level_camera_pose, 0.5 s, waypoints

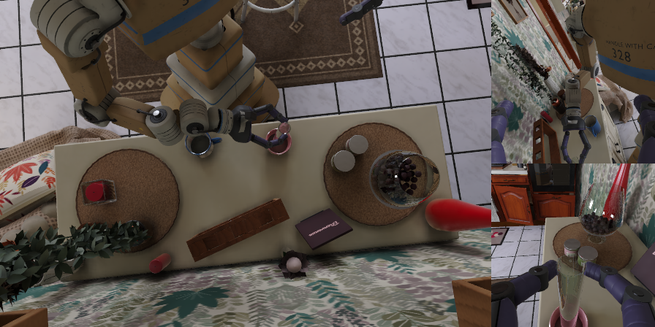R 90 869 180, 92 40 -4, -4 0 -100, 23, tips 0 -22 145, 0 17 146. L 147 536 348, -92 29 -27, -14 41 90, 126, tips 0 75 146, 0 -74 147. Camera 1104, -1 99 10, 100 1 0
R522717295592540496496500400023t500500500i500500500 L537634337408529473486541590126t500500500i500500500

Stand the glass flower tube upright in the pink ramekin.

R522726295592538497496501400008t500524490i500466482
